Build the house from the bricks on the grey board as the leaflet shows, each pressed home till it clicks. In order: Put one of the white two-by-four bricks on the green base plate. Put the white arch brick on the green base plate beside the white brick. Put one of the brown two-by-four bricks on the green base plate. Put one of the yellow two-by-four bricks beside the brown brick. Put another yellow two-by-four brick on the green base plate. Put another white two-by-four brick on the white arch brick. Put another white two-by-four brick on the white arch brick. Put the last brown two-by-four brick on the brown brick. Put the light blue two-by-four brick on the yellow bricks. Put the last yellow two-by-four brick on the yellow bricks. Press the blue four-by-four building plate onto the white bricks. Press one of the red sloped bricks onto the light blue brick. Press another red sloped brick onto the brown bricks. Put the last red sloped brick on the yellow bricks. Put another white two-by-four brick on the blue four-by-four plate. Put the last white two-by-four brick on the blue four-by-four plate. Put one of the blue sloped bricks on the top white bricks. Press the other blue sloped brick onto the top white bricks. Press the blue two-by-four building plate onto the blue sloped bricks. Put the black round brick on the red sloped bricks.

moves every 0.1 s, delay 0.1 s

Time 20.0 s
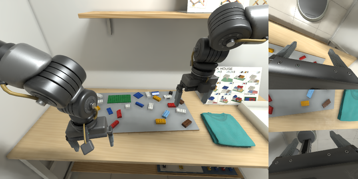C537 R554582341500600500599500515110e606504310 L461603308500600500401500485110e410497298 E491536

hold
R504500496
R511500490e510494488
R520500483e517489477
R528499475e524490470
R534499469e533499468
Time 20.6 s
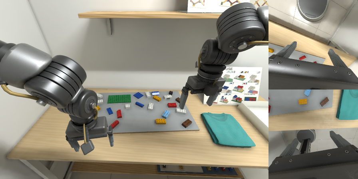C537 R561582335500600500599500515110e613501302 L461604308500600500401500485110e411497298 E491536

R538499466e538508467
R540500466e539514466
R540501466e539518464 L500500500
R537500468
R532500471e528516469
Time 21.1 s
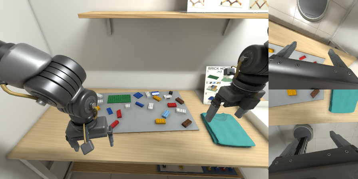C537 R580582319499600500599501515110e632508285 L461603308500600500401500485110e410497298 E491536

R525499477e519509473
R518499483e512503477
R512500490e506500484
R507500495e503498490
R503500497
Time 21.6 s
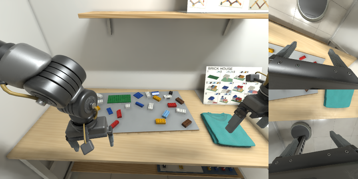C536 R589582311500600500599500515110e638511275 L461603308500600500401500485110e410497298 E491536

R501499499
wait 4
E502499
E503499
hold
hold
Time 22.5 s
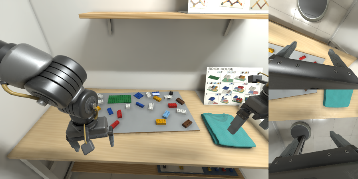C536 R590582310500600500599500514110e639511273 L461604308500600500401500486110e411497299 E492536

hold
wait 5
B499500495
B498500485
B497500473
R502500498 B495500463
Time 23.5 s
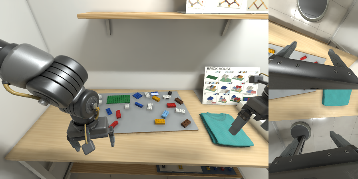C536 R590582310500600500599500514110e639511273 L462604308500600500401500486110e412497299 E492536

B493500454
L502499499 B492500446
B492500439
R500500499 B491501432
L500500500 B490501428
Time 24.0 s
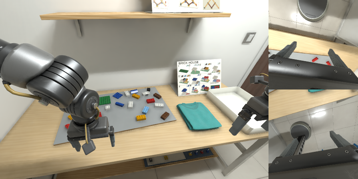C536 R590582310500600500599500514110e639511273 L462603308500600500401500486110e411497299 E492536

R501500499 B489501425
B489501423
L500500499 B489501420
B489501421
B489501425
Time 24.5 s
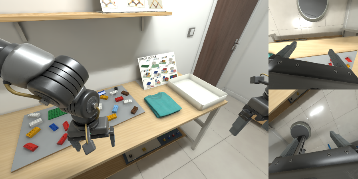C536 R590582310500600500599500514110e639511273 L462604308500600500401500486110e411497299 E492536

B489501426
B491501433
B492501439
B492500447
B493500454
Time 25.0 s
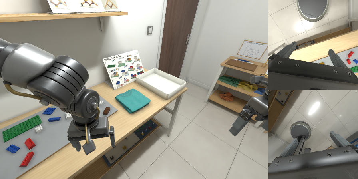C536 R590582310500600500599500514110e639511273 L462604308500600500401500486110e411497299 E492536

L498500500 B495500463
B497500473
R498500501 B498500483
R497500502 L498501501
B506500503
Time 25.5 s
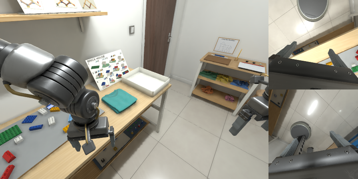C536 R590582310500600500599500514110e639511273 L462604308500600500401500486110e411498299 E492536

B518500510
B530501516
L499502505 B539501521
R499501506 B549501524
B556501527
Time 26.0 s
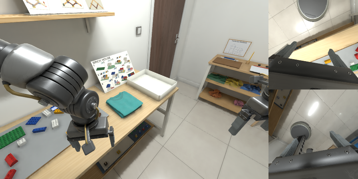C536 R590582310500600500599500514110e639511273 L462604308500600500401500486110e411498299 E492536

R499500501 L499500501 B561502532
B565502535
B566502533
B564502532
B561502532
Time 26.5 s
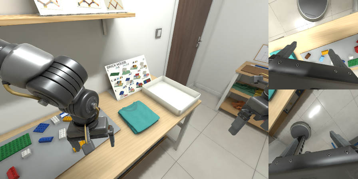C536 R590582310500600500599500514110e639511273 L462604308500600500401500486110e411497298 E492536

B555502528
B549501525
B538501519
B529501515
R501499497 B517501509
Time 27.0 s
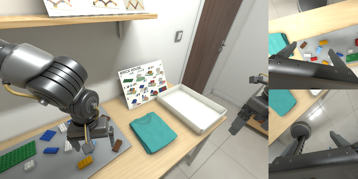C537 R590582310500600499599500514110e639510272 L462604308500600500401500486110e411497298 E492536

hold
hold
hold
hold
hold
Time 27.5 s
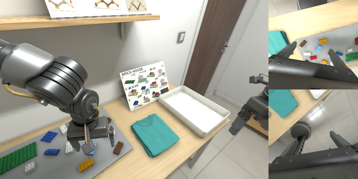C536 R590582310500600500599500514110e638511274 L461603308500600500401500486110e411498300 E492536

hold
hold
hold
hold
hold
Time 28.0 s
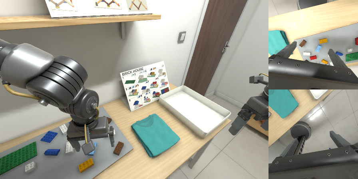C536 R590582310500600500599500514110e639511273 L462604308500600500401500486110e411498299 E492536

hold
B501500499
B506500495
B511500490
B510500489
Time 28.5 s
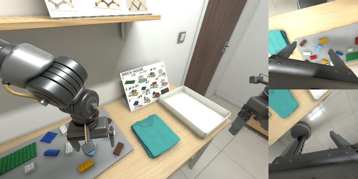C536 R590582310500600500599500514110e639511274 L462603308500600500401500486110e411498300 E492536

hold
hold
hold
hold
hold
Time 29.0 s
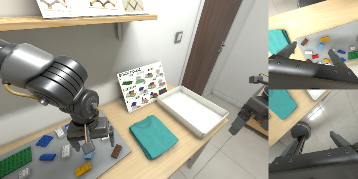C536 R590582310500600500599500514110e639511274 L462603308500600500401500486110e411498300 E492536

hold
hold
hold
hold
hold
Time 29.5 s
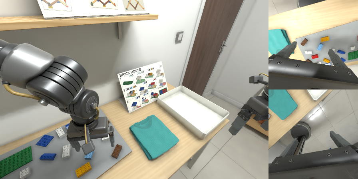C536 R590582310500600500599500514110e639511273 L462604308500600500401500486110e411498299 E492536

hold
E508503
E532512
E564524
E595535
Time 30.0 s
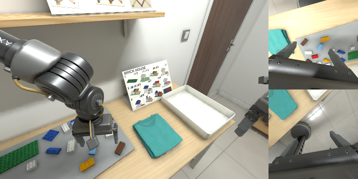C539 R598581299500600500600500503110e643510257 L470603312500600500400500497110e419497308 E498538

E613542
E614543
E596536
E563524
hold
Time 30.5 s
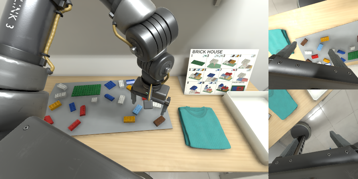C550 R619578240500600500587500451110e635506181 L516599316500600500413500549110e470493339 E529550

hold
hold
hold
hold
hold
L504499501500495500460
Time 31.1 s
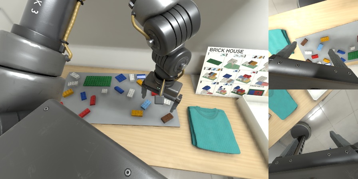C551 R619577235500600500585500447110e633506175 L519599315500600500415500553110e475493341 E532551

L509500502500489500460
L515504503500483500460
L519510504500481500460
L522514505500480500464
L523517506500480500500
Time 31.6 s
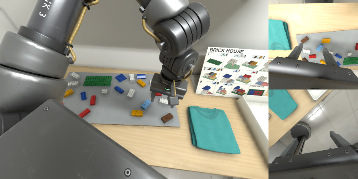C551 R619577235500600500585500447110e633506175 L527602317500600500404500528054e481497341 E532551

L524518506500479500500
L522518507500480500500
L521519508501480499500
L519519510501480499500e516517500
L518520512500480500500
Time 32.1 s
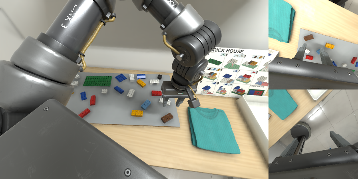C551 R619577235500600500585500447110e633506175 L538611321500600500400500493047e491506342 E532551

L517520514500480500500
L514521516500480500500
L511521518500480499500
L509520519500480499500
L507520521501480500500
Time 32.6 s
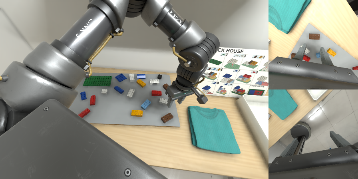C551 R619577235500600500585500447110e633506175 L545622329500600499409500459047e495517344 E532551

L504519521501480500500
L503519522500480500500
L501519523500480499500
L500519524500479499500
L499519524501479500500
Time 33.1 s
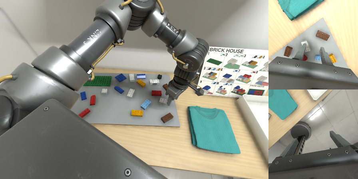C551 R619577235500600500585500447110e633506175 L546631340500600500429500430047e495527349 E532551

L499518522501480500500
L499518518500481500500
L500516515500481500500
L500513510500482500500
L500510505500484500500
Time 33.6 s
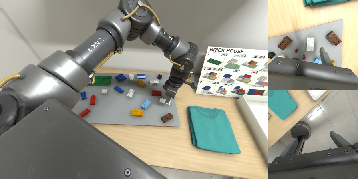C551 R619577235500600500585500447110e633506175 L546640349500600500457500410047e494536351 E532551

L500506502500490499500
L500503500
L500501500501499500500
hold
hold
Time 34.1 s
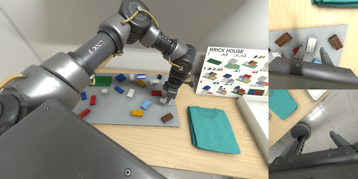C551 R619577235500600500585500447110e633506175 L546642349500600500465500406047e494538352 E532551

hold
L495514504
L492527508500501500500
L493531507
L498524504
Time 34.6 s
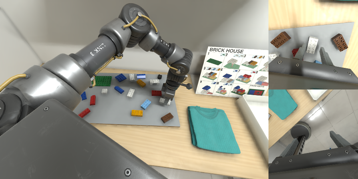C551 R619577235500600500585500447110e633506175 L544650352500600500465500407047e494544353 E532551

L500514501
L500505500500499500500
hold
L499499499500500500460
L500500500500500499460
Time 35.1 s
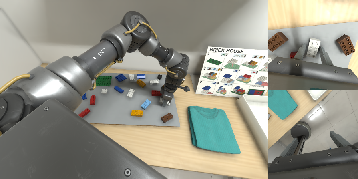C551 R619577235500600500585500447110e633506175 L544653352500600500465500406045e494547353 E532551

L500500500500500499460
L500500500500500500469
hold
hold
hold
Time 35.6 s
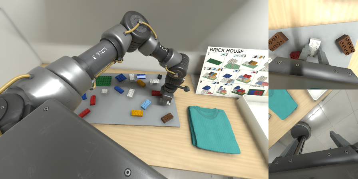C551 R619577235500600500585500447110e633506175 L544653352500600500465500406030e494547353 E532551

L500490500e499488500
L497480501
L485476506500498500500
L469481512500497500500
L455489518499496500500
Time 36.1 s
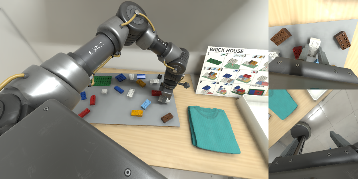C551 R619577235500600500585500447110e632506175 L538645354500600501467501406030e488539356 E532551

L447496521499496500500e450497522
L445500522500496500500e446504521
L445501522500496500500
L445500521500496500500e443504514
L444500521500497501500e442507511
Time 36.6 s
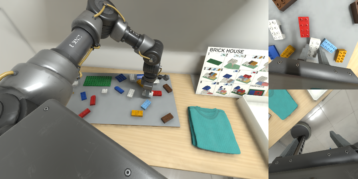C551 R619578235500600500585500447110e633506175 L512645365501600500474500404030e461540365 E532551

L445500521500497501500e444504507
L444501522500496500500e446502503
L445500522500496500500e445506500
L444500522500496501500e445508497
L445500522500496501500e448504494
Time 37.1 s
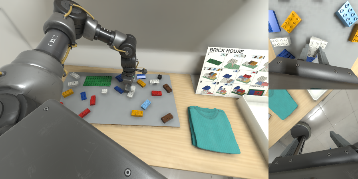C551 R619577235500600500585500447110e633506175 L484645375500600500480500402030e433542366 E532551

L445500522500496500500e452504492
L445500522500496500500e450508489
L445501521500496500500e457506488
L445502521500496500500e461504487
L447498522500497500500e466499487
